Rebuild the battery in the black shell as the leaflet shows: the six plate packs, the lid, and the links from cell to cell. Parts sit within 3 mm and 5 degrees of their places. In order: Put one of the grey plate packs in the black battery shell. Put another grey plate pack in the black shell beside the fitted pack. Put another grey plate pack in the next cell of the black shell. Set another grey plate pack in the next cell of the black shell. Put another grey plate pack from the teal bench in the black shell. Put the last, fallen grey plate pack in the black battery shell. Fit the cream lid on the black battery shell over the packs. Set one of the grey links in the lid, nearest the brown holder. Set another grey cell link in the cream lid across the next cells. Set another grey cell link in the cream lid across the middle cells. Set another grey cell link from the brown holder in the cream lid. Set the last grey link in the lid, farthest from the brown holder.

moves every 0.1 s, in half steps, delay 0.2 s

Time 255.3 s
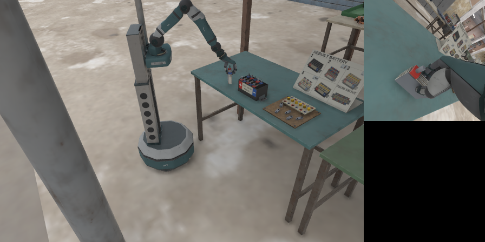C538 R580746711496599489600503494022t515528624i521565625m504565625e501622726

R527512523502498499500
R518512514502498499500
R509514509
R504514505
R501508502
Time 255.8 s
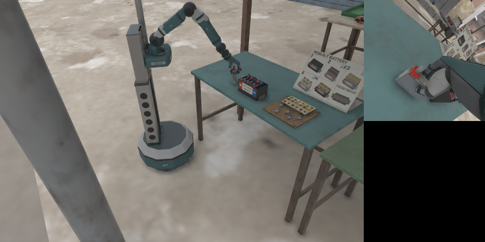C538 R587751716496599490600504496022t515528624i521565625m504565625e506627728

R500502500
Rt502526491i499480493
R498498501
hold
hold
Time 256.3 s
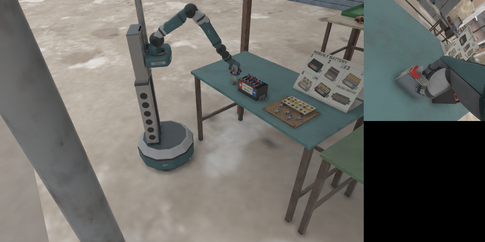C538 R587754716496599490600503496022t515528624i521565625m504565625e508630728

R499496498505506496500
R498496497511516495500
R499496496517528493500
R498496494523536491500
R498496494526538491500
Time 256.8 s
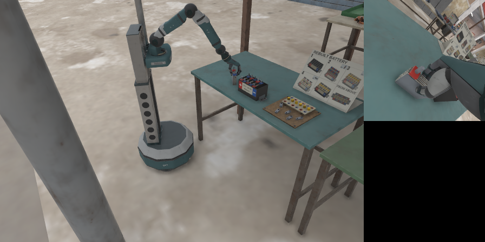C538 R587754716498600496599501488022t514528624i521564625m504565625e508630728

R496496495527540490500
R496496495529540489500
R495498494528538487500t506528490i499482493
R495498494527538483500
R494498495526536481500
